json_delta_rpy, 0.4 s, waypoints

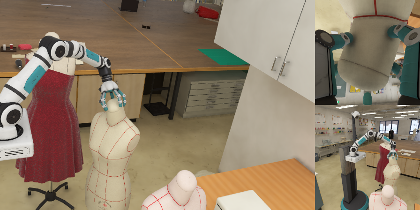R 637 204 1238, 16 -56 -81, 74 -48 48, 102, tips 0 -53 147, 63 -20 146, 33 46 147, -40 55 147, -63 -20 146. Camera 45 -1356 2149, 43 78 -46, 90 -41 15

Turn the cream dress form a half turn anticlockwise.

{"arm": {"position": {"x": -0.1, "y": -2.4, "z": -0.2}, "rotation": {"roll": 0.0, "pitch": 0.1, "yaw": 5.1}, "grip": 0.54, "thumb": {"thumb_x": 0.0, "thumb_y": 7.1, "thumb_z": -1.4}, "index": {"index_x": -13.1, "index_y": 3.3, "index_z": -0.1}, "middle": {"middle_x": -6.6, "middle_y": -8.8, "middle_z": -1.3}, "ring": {"ring_x": 7.7, "ring_y": -10.4, "ring_z": -0.1}, "little": {"little_x": 11.5, "little_y": 4.5, "little_z": -0.1}}}
